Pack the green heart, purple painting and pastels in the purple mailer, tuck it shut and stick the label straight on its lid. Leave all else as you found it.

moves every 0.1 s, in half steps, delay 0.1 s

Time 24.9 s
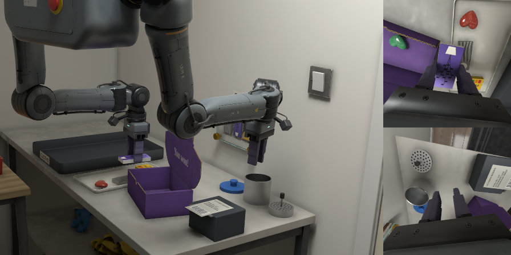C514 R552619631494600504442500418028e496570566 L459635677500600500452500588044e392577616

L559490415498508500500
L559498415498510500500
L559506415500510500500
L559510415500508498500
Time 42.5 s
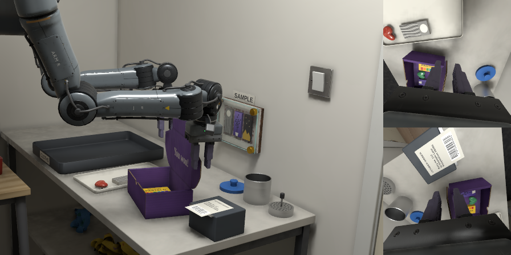C514 R511619617498600506405500468028e430570587 L483619693503600493594500535028e393574681

hold
hold
R502500498500500500472 L500500500500502502472
hold
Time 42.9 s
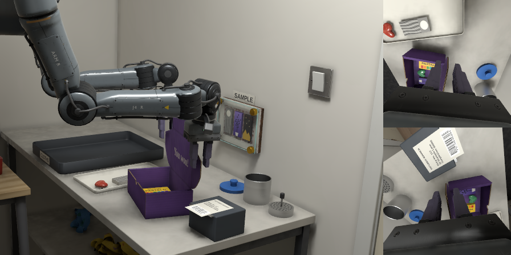C514 R510619618498600506405500467028e429570587 L483619692502600493594500535028e393574681

R500500500 L502500500500500500500
L500500500
hold
hold
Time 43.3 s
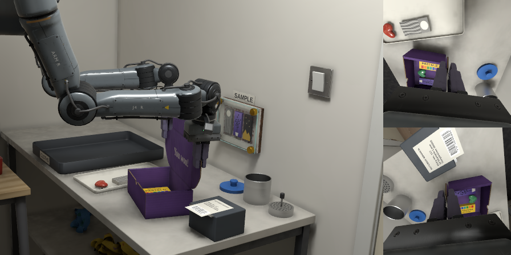C514 R510619618498600506405500467006e429570587 L483619692502600493594501534005e394573681

hold
hold
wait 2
R494500498500516500500 L494502498500484500500
R486500497500530500500 L487502493500470500500
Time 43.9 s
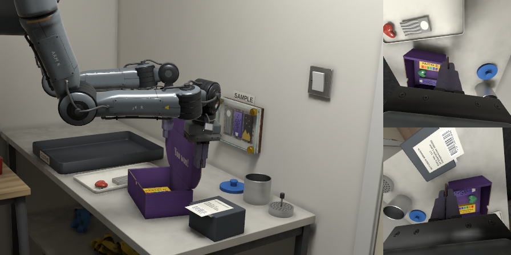C514 R510619618498600506405500469006e429570587 L483619692502600493593501536002e394573681

R482500497500534500500 L485502491500466500500
R482500499500534500500 L485502491500464500500
R482500499500534500500 L485502489500464500500
R482500501500534500500 L485502489500464500500
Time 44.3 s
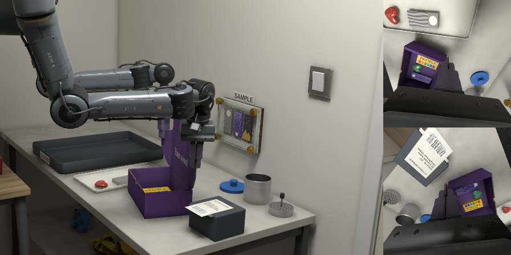C514 R507619617500600507400500494006e425572585 L480619690504600494581500559002e389574682

R482500502500536500500 L487502487500464500500
R482500502500536500500 L489502487500464500500
R482502504500534500500 L489502487502466500500
R483502507502534500500 L489502485502466500500
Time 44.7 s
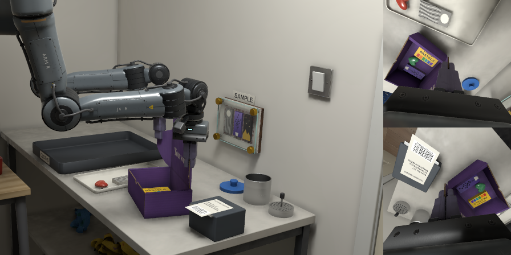C514 R503619617502600507402501521006e420573583 L477619688506600495563500578002e385575683

R481502506502534498500 L489502485500464498500
R481500508502534498500 L491502483500464498500
R481502508502534498500 L491502483500464498500
R483502511502534498500 L493502483500464498500
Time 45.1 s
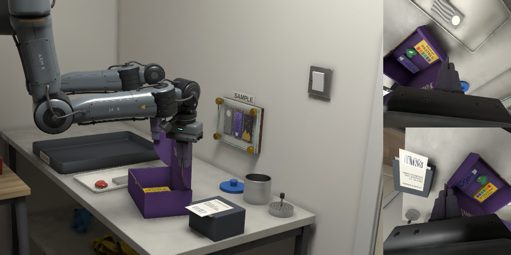C514 R499619618505600507411501546006e415575580 L475619684508600498540499592002e381576685

R483502509502536498500 L494502481500466498500
R483502511502536496500 L494504481500466496500
R483502511502534496500 L494504481500466496500
R483502513504534496500 L496504482500466496500
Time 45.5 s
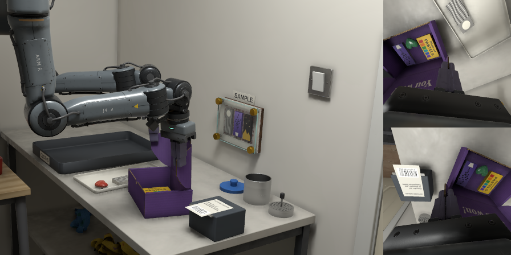C514 R495620620509599506427502568006e412576575 L474620681512599501514498599002e379576689

R485504513504534494500 L496504480500466494500
R485504513504532494500 L496506480500466494500
R485504513506532495500 L498506480499466494500
R487504513506534495500 L499506482499468492500
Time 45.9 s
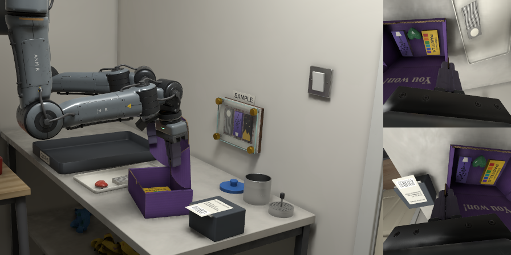C514 R492621623515599507446502584006e410576569 L472620677516599504487498599002e377576693

R487506513506534495500 L499506482499466492500
R487508513509532491500 L498508482501468488500
R484514505512520481500 L491514485506482478500
R480520496512506471500 L483522489510494471500
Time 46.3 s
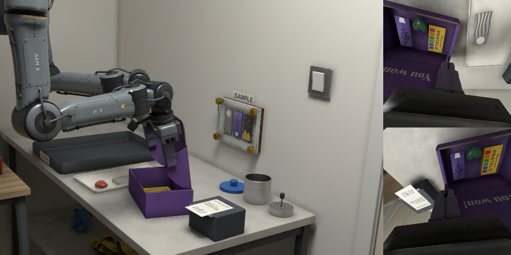C514 R489622625523597508469500595006e410576562 L472622673523597509463500593002e378575698

R476526494513500465500 L479526488513500467500e477488560
R478528496515498465500 L481528490513502465500e490486553
R480528494515498465500 L483528493513500467500
R482530495513498467500 L484530495513500467500
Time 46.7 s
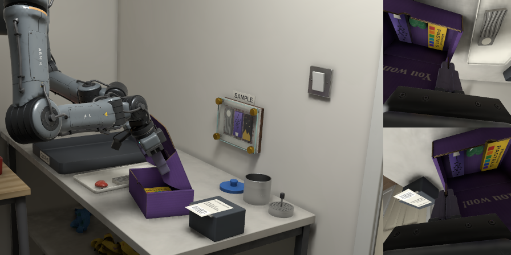C514 R485627624547586517469498595005e415571538 L468628671548586517463502593002e373573710

R485534493513500467500 L486532495515500467500
R486536495513500465500 L486532495515500467500
R488536495511500465500 L488534497513500467500
R492534497509500469500 L492530499513500469500
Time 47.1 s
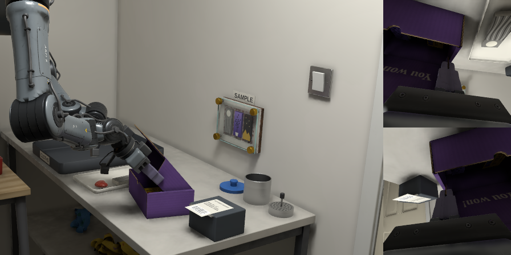C514 R482634623569568525468497595002e419568532 L464635670568568525463502593002e371572711

R496522500505500482500 L496518500508500481500
hold
hold
hold
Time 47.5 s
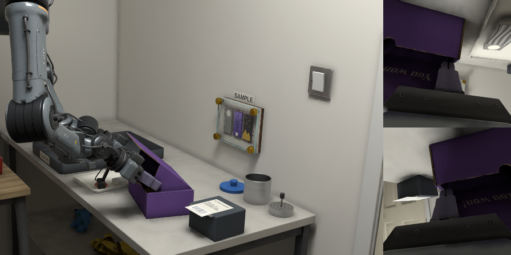C514 R481637622576558528468497595002e415569534 L464638670576559528464503593002e370573708

L500500500
hold
L500500500500500500518
hold
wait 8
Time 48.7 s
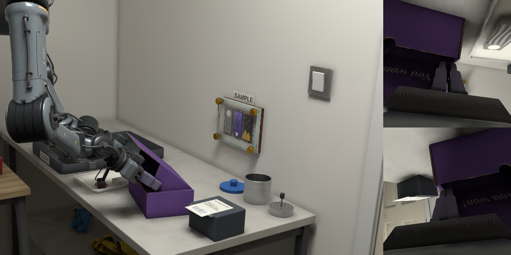C514 R481637622576558528468498595002e415569534 L464638670576559527464503593017e370573708

L488490499500500500540
L466470495498502502540
L459458513494508503540e473478558
L472454548487518507540
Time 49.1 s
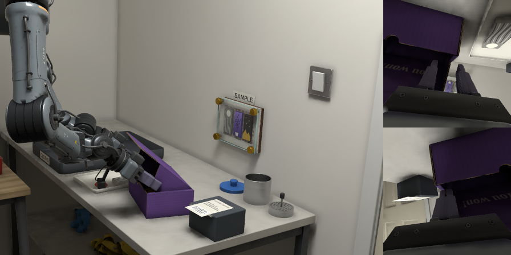C514 R481637622576558528468498595002e415569534 L461635669576559527465503594048e368573709

L486452575483524511527
L489452581481526510500
L492454574481526510500
L499458564481528510500
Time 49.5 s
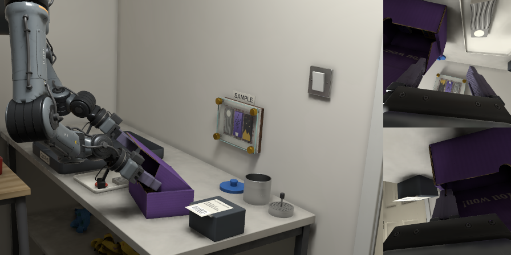C514 R481637622576558528468497595002e415569534 L456625682575566508479512597090e362558738

R502504502500500500500 L508470543481528512500
L520484522479528514500
R500502500 L537500495479528514500
L550514472481528512500
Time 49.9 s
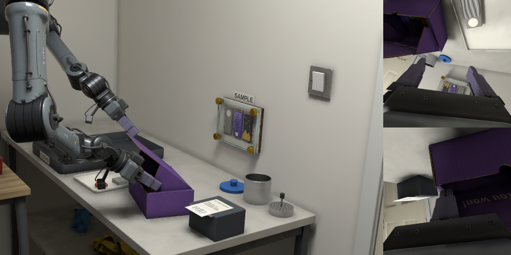C514 R481638622577558528468497595002e415569534 L458618691568572483498525597090e363537757

L562522453481528512500e569528486
L569528442481526512500e583538473
L571530438481526512500
L570530434481526512500
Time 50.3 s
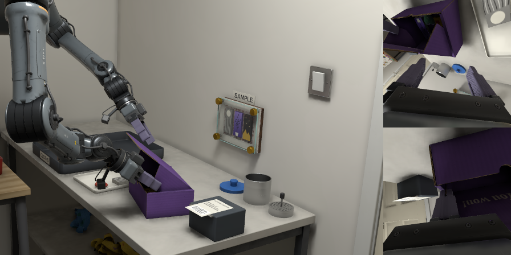C514 R481638622577558528468498595002e415569534 L471622683555573460514539591090e377541754

L570528436481526512500
L568528435483526513500
L567528437483524511500
L563528441483522511500
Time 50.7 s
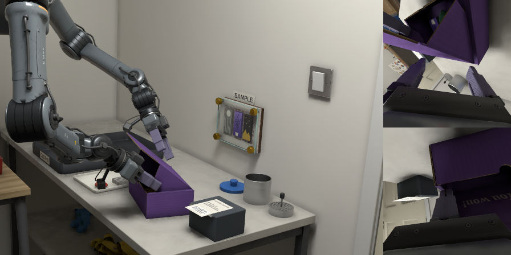C514 R481638622577558528468498595002e415569534 L486629668538571440527553580090e398549742

L542528455487518507500
L510528471494510503500
R500502500500502502518 L489526487
hold
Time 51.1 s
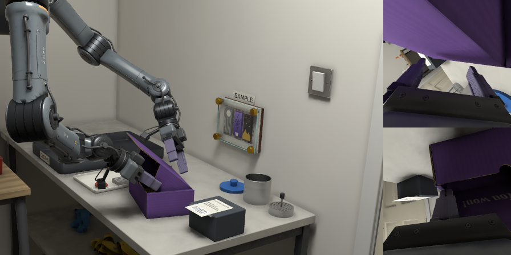C514 R481638622577558528468498595002e415569534 L495634657526566429534562570090e415551728

R500502500500500502500
hold
hold
hold
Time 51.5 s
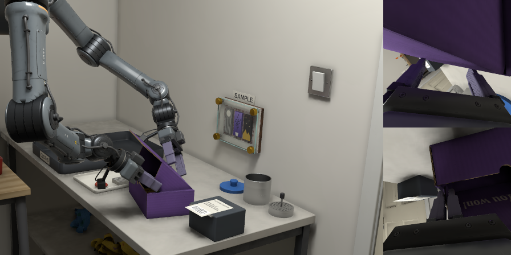C514 R481638622576559527468497595017e415569534 L494636657526566429534562571090e414552727

R488488497500500500540 L498502500
R465470491
R448452494498500504500
R444436503495500508500
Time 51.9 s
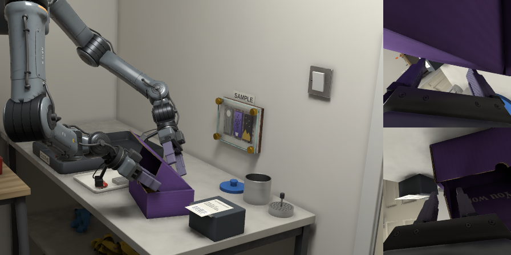C514 R478635622576559527468497595048e414568532 L494636657526566429534562571090e414552727

R445424515495498510500e482502499
R446422520495498512500e481508512
R448422524493500511500e453516534
R451424532493500511500e413522561
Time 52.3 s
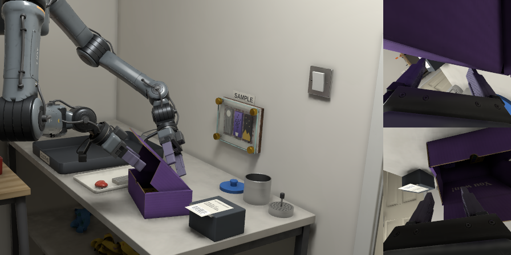C514 R465619624571565526467498594060e409569531 L494636657526566429534562571090e414552728

R464428547495498512500e388524595
R481436563493498511500e385520633
R499454564493500509500e408508639
R514480553495500508500e445496610
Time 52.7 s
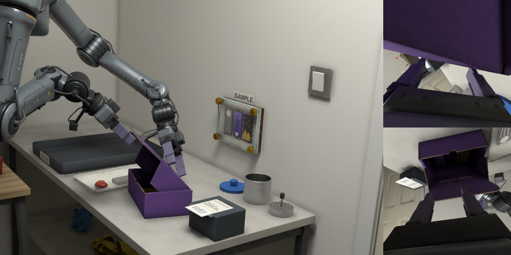C514 R458603634564573524466499594060e388573551 L494636657526566429534562571090e414552728

R517498532e474496566
R509500515e492498527
R500500504500500500500
hold
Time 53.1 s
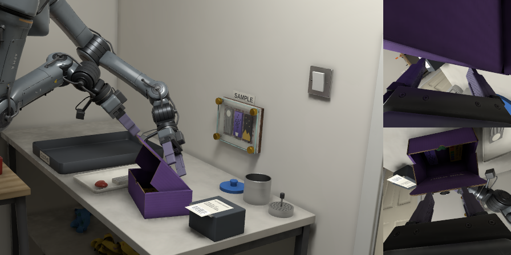C514 R460601642562575522466500594060e380573568 L494636657526566429534562571090e414552728

hold
R506506502500502502500e497498512 L494496498
R510512505498504504500e488496523 L490490497
R502520504498504504500e476492520 L492494499
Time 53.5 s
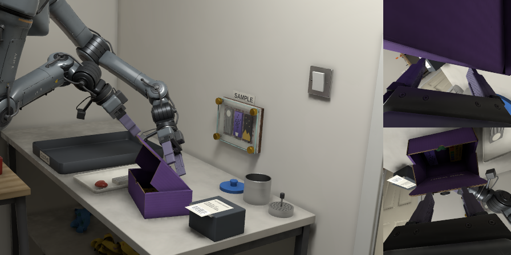C514 R461602642561576522467500594060e380573569 L493635656526566429534562571090e414552728

R494528500498502504500e467488511
R490528495e464486501
R488530495e475492488 L498500498
R488536495500500498500e488498475
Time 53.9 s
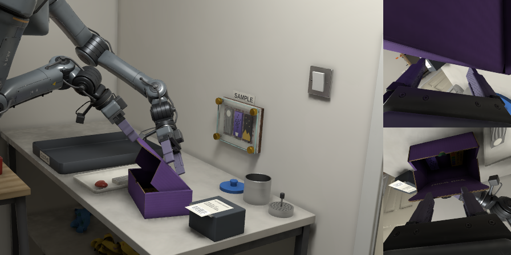C514 R459606642560578520468500595060e373570572 L493635657526566430534562571090e413552729

R490540495502500496500
R496542498503500492500
R502538500503500488500
R506524500
